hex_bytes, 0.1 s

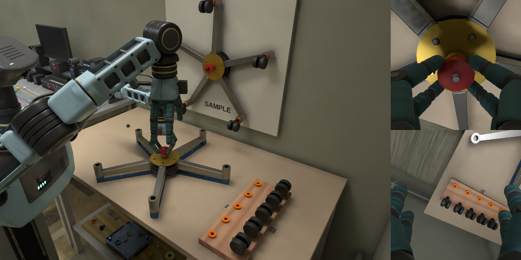R -74 317 628, 0 100 0, 15 0 99, 112, tips 19 -66 131, 19 66 131, -19 66 131, -19 -66 131. L -140 606 987, 0 100 0, 99 0 -15, 28, tips 19 22 131, 19 -22 131, -19 -22 131, -19 23 131. Base. Camera 715, -1 46 89, 100 1 0

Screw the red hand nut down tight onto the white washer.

8008008008008008000008008008008008008008008008008008008008008028047F380AA8EE22800800800800800800800800800800800800800800800
